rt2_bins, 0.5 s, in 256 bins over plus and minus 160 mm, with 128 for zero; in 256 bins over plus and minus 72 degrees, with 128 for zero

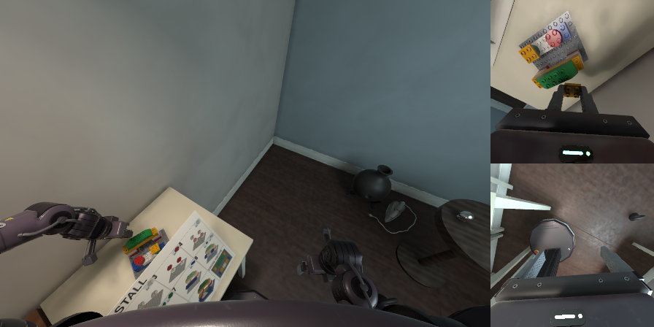R 242 -250 118, 0 0 -100, 0 -100 0, 110. L 371 461 135, 21 2 -98, -8 100 0, 31. Base. Camera 131 1 806, 67 -1 -75, -2 -100 0

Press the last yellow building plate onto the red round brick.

0 128 128 128 128 128 128 0 82 99 122 128 128 55 209 128 128 128
